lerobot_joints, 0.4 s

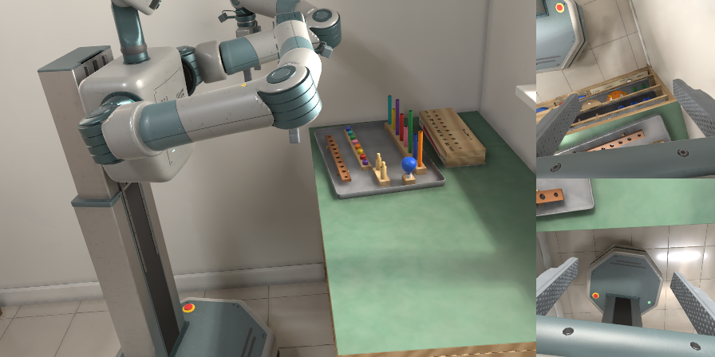R joints 101 9 -79 112 -75 98 -75, 439 57 286, 0 0 -100, 0 -100 0, 128. L joints 96 15 65 136 68 102 26, 197 546 284, 0 0 -100, 0 100 0, 128. Torso joints 672. Base. Camera 688 -1192 833, -24 85 -48, 97 21 -12
{"right_j1.pos": 100.9, "right_j2.pos": 8.9, "right_j3.pos": -79.1, "right_j4.pos": 111.6, "right_j5.pos": -75.3, "right_j6.pos": 97.6, "right_j7.pos": -75.2, "right_grip.pos": 100, "left_j1.pos": 95.7, "left_j2.pos": 14.6, "left_j3.pos": 64.5, "left_j4.pos": 136.1, "left_j5.pos": 68.4, "left_j6.pos": 102.3, "left_j7.pos": 25.7, "left_grip.pos": 100, "t1.pos": 671.7, "forward.pos": 0.0, "left.pos": 0.0, "turn_left.pos": 0.0}

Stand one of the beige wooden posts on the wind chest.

{"right_j1.pos": 100.9, "right_j2.pos": 8.9, "right_j3.pos": -79.0, "right_j4.pos": 111.8, "right_j5.pos": -75.3, "right_j6.pos": 97.6, "right_j7.pos": -75.1, "right_grip.pos": 100, "left_j1.pos": 95.7, "left_j2.pos": 14.6, "left_j3.pos": 64.4, "left_j4.pos": 136.2, "left_j5.pos": 68.4, "left_j6.pos": 102.3, "left_j7.pos": 25.6, "left_grip.pos": 100, "t1.pos": 671.8, "forward.pos": 39.9, "left.pos": 22.0, "turn_left.pos": -12.7}
